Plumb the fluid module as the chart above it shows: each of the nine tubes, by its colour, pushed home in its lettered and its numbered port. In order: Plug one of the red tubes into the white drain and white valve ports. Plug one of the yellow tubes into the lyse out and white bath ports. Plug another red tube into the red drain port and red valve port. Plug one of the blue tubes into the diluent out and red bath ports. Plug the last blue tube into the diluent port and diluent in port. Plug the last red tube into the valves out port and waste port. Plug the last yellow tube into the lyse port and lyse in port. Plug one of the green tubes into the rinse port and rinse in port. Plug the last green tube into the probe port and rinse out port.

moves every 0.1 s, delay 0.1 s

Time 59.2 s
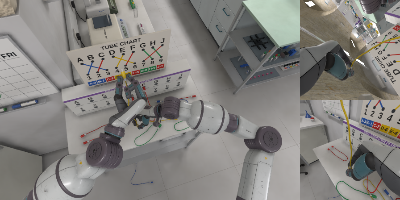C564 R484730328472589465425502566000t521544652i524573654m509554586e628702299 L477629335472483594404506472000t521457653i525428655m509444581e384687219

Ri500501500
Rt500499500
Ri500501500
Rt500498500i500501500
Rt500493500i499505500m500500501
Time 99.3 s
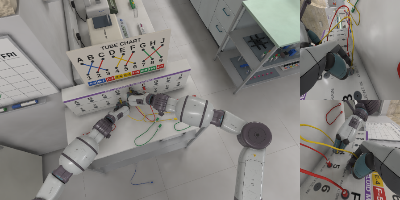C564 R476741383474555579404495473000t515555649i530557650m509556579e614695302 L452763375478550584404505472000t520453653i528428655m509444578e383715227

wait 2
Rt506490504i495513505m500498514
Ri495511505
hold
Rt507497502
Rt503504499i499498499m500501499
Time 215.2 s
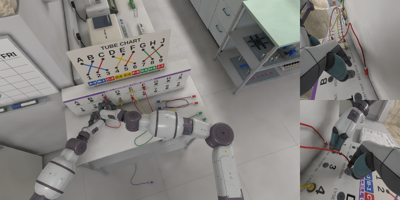C564 R436740368471534589404494471000t523546653i525570655m509555585e587723309 L414764358475534591404505472006t522461653i523423655m509445593e368724197

R500507514
R500506514
R500505514
R500504514e498495500
hold
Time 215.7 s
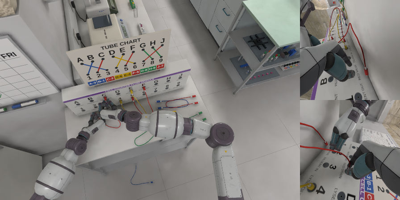C564 R436740368471534589405494471000t522547653i524570655m509555585e587723309 L414764358475534591404505472006t522461653i523423655m509445593e368724197

hold
hold
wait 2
Le500506500
Le500511500
L499503503e500514499
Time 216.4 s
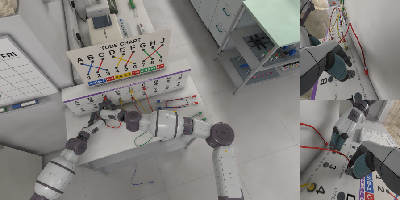C564 R436740368471534589405494471000t522547653i525570655m509555585e587723309 L414764358475534591404505472006t522461653i523423655m509445593e368724197

Le500516498
Le500516497
Le501519499
Le501519498
Le501520497
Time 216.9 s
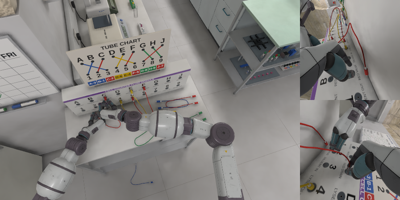C564 R436740368471534589405494471000t522547653i525570655m509555585e587722309 L414764358475534591404505472006t522461653i523423655m509445593e368732196

Le502520498
Le503521500
L500502503e503521499
Le503520499
Le504521500
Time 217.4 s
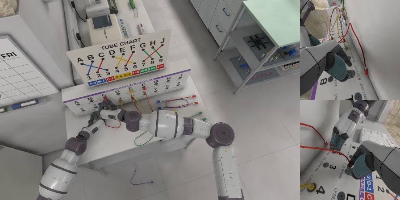C564 R436740368471534589405494471000t522547653i525570655m509555585e587723309 L414764358475534591404505472006t522461653i523423655m509445593e370743195

Lt500501500i500499500e505522500
R499503510t499503499i500496499m500500501 L498503502e504518499
R498501506t499497500i499502500m500499504 L498501501e503512500
R499500503t499492500i499507500m500500507 L500501500
R501499499t499492500i499508500 L501499498
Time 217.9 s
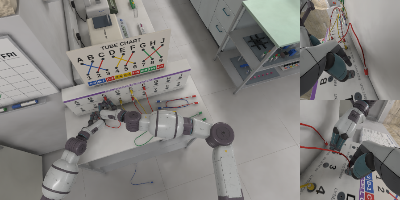C564 R436740368471534589404494471000t522546653i524570655m509555587e587722309 L414764358475534591404505472007t522462653i523422655m509445593e371752195

R503488491t499493500i499508500 L503488490
R506474480t500497500 L505472482
R517471471499498499500i500501500 L501466477499497500500
R530484467497495498500t500501500i500499500 L494471478497494499500
R535504466495492498500e544487495 L492483488495489498500
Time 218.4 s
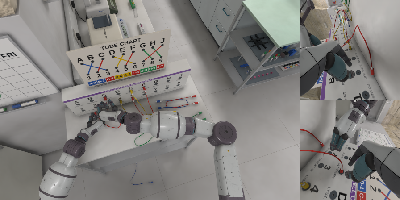C564 R439732361471535589404495471009t521537653i523579655m509555592e591718309 L415756352474535590405505471008t522462653i523422655m509445593e369748190

R533521465493490497500e542492494 L496493498494485497500
R528531463492488496500e539492493 L501501506493482496500
R523534461492487496500e533492493 L502503511493480496500
R518528465493488497500 L500513520494482496500
R514522473494491497500 L497526528495486497500
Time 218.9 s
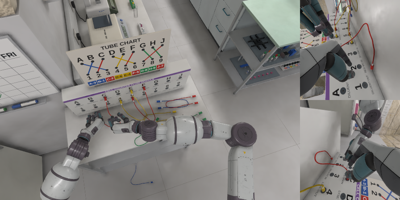C564 R453741342458544579411495455008t521538653i523578655m509555592e611714306 L412752350455545577416506447008t522462653i523422655m509445593e371750194

R507513486496495498500 L494535526497492499500
R502508495 L494535516
L495524506
L498510502500500500500
hold
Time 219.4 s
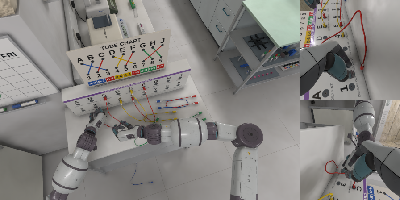C564 R456748334453550573415495448008t521538653i523578655m509555592e616712304 L409766359446550568424505436008t522462653i523422655m509445593e376758203

R501500500
hold
hold
L500501500
L500503500
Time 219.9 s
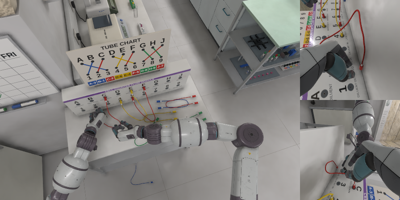C564 R456747334453550573415495448008t521538653i523578655m509555592e616712304 L410766359446550568424505436008t522462653i523422655m509445593e376758204

L501505500
L501506500
L501506500
L500506500
L500506500
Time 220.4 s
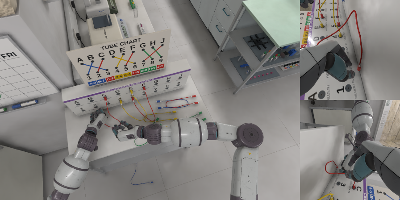C564 R456747334453550573415495448008t521538653i523578655m509555592e616712304 L410769359446550568424505436008t522462653i523422655m509445593e377760203

L500506500
L500507500
L500507500
L500506500
L500506500
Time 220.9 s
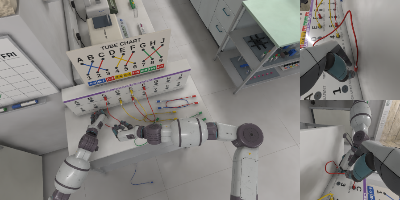C564 R456747334453550573415495448008t521538653i523578655m509555592e616712304 L410772359446550568424505436008t522462653i523422655m509445593e377761203

L500506500
L500506500
L500506500
L500506500
L500506500
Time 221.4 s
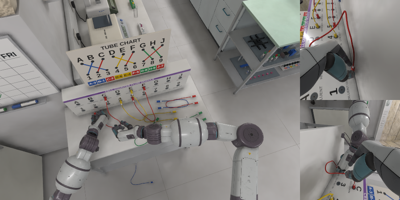C564 R456747334453550573415495448008t521538653i523578655m509555592e616712304 L410775359446550568424505436008t522462653i523422655m509445593e377762203

L500506500
L500505500
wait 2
Lt501498500i500503500
Lt501495500i500506500
Li501506500
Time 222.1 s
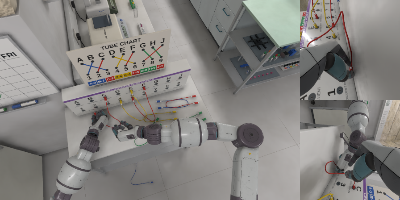C564 R457747334453550573415495448008t521538653i523578655m509555592e616712304 L410777359446550568424505436007t520461653i523423655m509445593e378763202

Lt501495500i501508500
Lt501495500i501508499
Lt501500500i501506499
Lt501495498i501508497m500500499
Lt501491497i502512496m500501496
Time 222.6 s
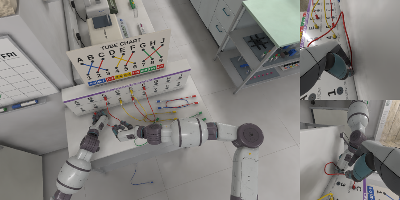C564 R457747334453550573415495448008t521538653i523578655m509555592e616712304 L410776359446550568423505436001t521457654i524427656m509445593e378763202

Lt502487496i503515495
Lm500500496
Lm500500496
Lm500500496
Lm500500496
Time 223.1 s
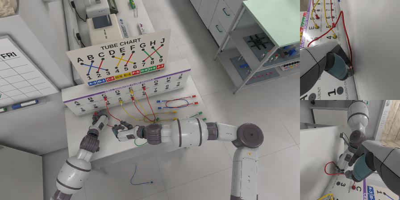C564 R457747334453550573415495448008t521538653i523578655m509555592e616712304 L410776359446550568423506436000t521456653i524427656m509446588e378763202

L499501499
R499500502 L501490493499501500500m500500496
R499500505500502500500 L503477486499503500500e490481490
R498499514500507500500 L509469475500512500500m500500496
R498499523500513500500 L513473469500520500500
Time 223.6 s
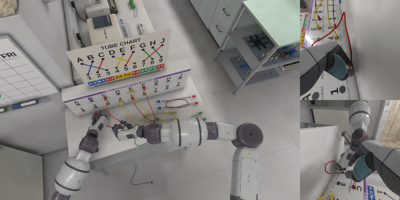C564 R456747335454550574414495450008t521538653i523578655m509555592e615713305 L411771356448550570422505438000t521456653i525428656m509446582e374757198

R497500528500515500500 L511483474499523500500m500499498
R496500527500514500500 L507490486499522499500e491482485
R497500524500512500500 L503495500500518499500e499497499
R498501515 L498497516500512499500
R499499507501503501500 L495497523500506499500t502490497i501512496m500499499
